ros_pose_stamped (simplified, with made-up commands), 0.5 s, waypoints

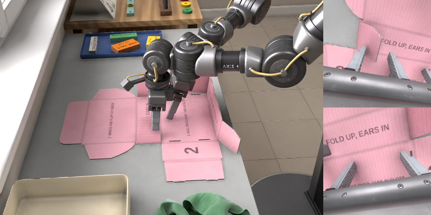R 508 -42 17, 34 -3 -94, -7 -100 0, 99. L 561 66 47, 7 -4 -100, -7 -100 3, 50. Base. Camera 632 1035 775, -8 -81 -58, -99 11 -3
right_pose: {position: {x: 0.5078, y: -0.0420, z: 0.0172}, orientation: {x: 0.985, y: -0.036, z: 0.171, w: 0.007}}
right_gripper: {position: 0.0988}
left_pose: {position: {x: 0.5611, y: 0.0661, z: 0.0470}, orientation: {x: 0.998, y: -0.037, z: 0.037, w: 0.019}}
left_gripper: {position: 0.0501}
base: {forward: 0.0000, left: 0.0000, turn_left: 0.000}

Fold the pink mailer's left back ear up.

right_pose: {position: {x: 0.5062, y: -0.0430, z: 0.0023}, orientation: {x: 0.986, y: -0.033, z: 0.163, w: 0.015}}
right_gripper: {position: 0.0995}
left_pose: {position: {x: 0.5628, y: 0.0592, z: 0.0311}, orientation: {x: 0.998, y: -0.034, z: 0.042, w: 0.020}}
left_gripper: {position: 0.0335}
base: {forward: 0.0000, left: 0.0000, turn_left: 0.001}
